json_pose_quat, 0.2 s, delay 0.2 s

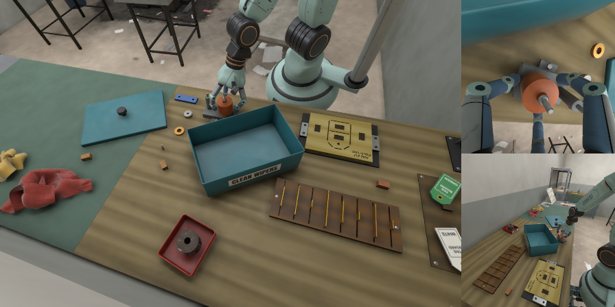R 303 -134 53, 29 -13 -95, 11 -98 17, 67, tips 0 -42 146, 36 21 146, -36 21 147. Base. Camera 747 232 619, -42 -35 -84, -56 83 -6
{"arm": {"position": [0.303, -0.134, 0.053], "rotation": [0.075, 0.985, 0.069, 0.142], "gripper": 0.067, "thumb": [0.000, -0.042, 0.146], "index": [0.036, 0.021, 0.146], "middle": [-0.036, 0.021, 0.147]}, "base": [0.000, 0.000, 0.000]}

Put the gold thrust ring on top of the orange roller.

{"arm": {"position": [0.302, -0.134, 0.113], "thumb": [0.000, -0.041, 0.146], "index": [0.036, 0.021, 0.147], "middle": [-0.036, 0.021, 0.146]}}
